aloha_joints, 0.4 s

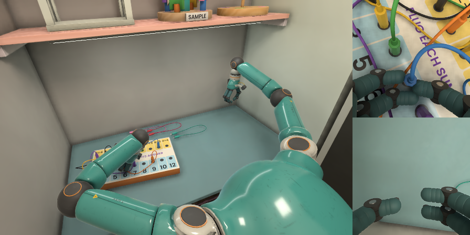R joints 116 78 -56 58 87 -112 -84, 601 -454 174, 0 1 -100, -3 100 1, 22, tips 0 -20 129, 12 19 131, -12 19 131. L joints 110 72 -71 111 64 -93 -160, 597 256 54, 42 27 -87, 69 -72 11, 0, tips 0 10 129, 12 -15 132, -12 2 126. Torso joints 301. Base. Camera -77 373 716, 72 -44 -54, -55 -84 -4
[1.923, 1.262, -1.232, 1.944, 1.118, -1.615, -2.799, 0.00, 0.000, 0.010, 0.129, 0.012, -0.015, 0.132, -0.012, 0.002, 0.126, 2.024, 1.364, -0.978, 1.019, 1.526, -1.949, -1.462, 0.18, 0.000, -0.020, 0.129, 0.012, 0.019, 0.131, -0.012, 0.019, 0.131, 0.301, 0.000, 0.000, 0.000]

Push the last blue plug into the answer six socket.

[1.904, 1.259, -1.241, 1.944, 1.102, -1.600, -2.793, 0.00, 0.000, -0.006, 0.117, 0.012, 0.003, 0.123, -0.012, 0.006, 0.123, 2.026, 1.361, -0.979, 1.015, 1.524, -1.950, -1.463, 0.18, 0.000, -0.020, 0.129, 0.012, 0.019, 0.131, -0.012, 0.019, 0.131, 0.300, 0.000, 0.000, 0.000]
